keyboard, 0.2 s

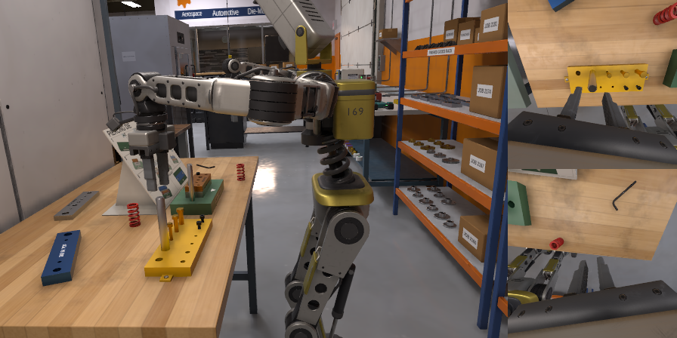R -88 200 1590, 0 100 0, -27 0 96, 18. L -224 238 828, 0 100 -1, 33 0 95, 38. Base. Camera 1283, -1 25 97, 100 4 0

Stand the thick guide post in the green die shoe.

L> f12
